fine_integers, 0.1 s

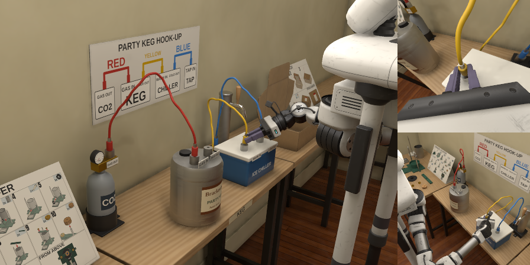R 660 -162 176, 60 64 -48, 73 -69 0, 18. Base. Camera -234 1215 828, 59 -72 -36, -76 -65 4
66016,-16231,17623,-22059,-9534,-13095,1750,0,0,0

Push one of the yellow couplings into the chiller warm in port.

66014,-16239,16546,-22209,-9593,-12852,0,-4,-4,-1
